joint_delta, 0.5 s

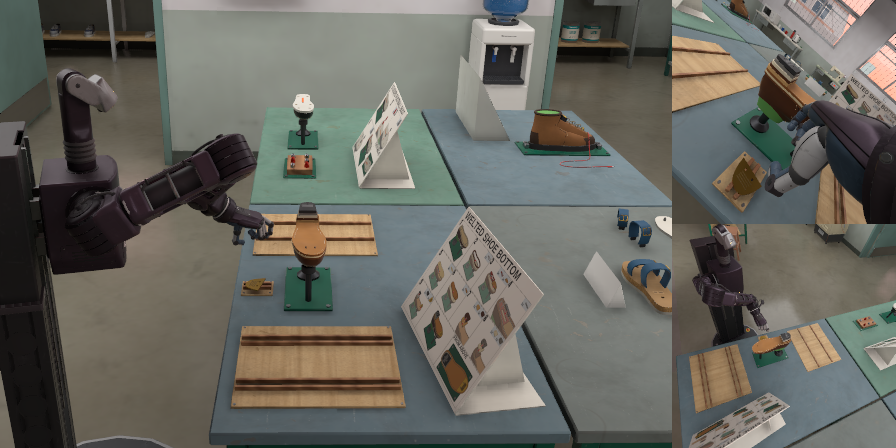R joints 119 9 -122 130 50 -76 136, 435 46 131, 20 11 -97, 98 -4 19, 32, tips 13 9 92, 13 70 92, 5 37 63, -8 34 56, -18 33 50. Torso joints 599. Base. Camera 137 -1671 970, 26 87 -41, 96 -27 2

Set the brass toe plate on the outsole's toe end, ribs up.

R466400469381688496581501t500500500i500500500m500500500r499500500l501500500 B500500500
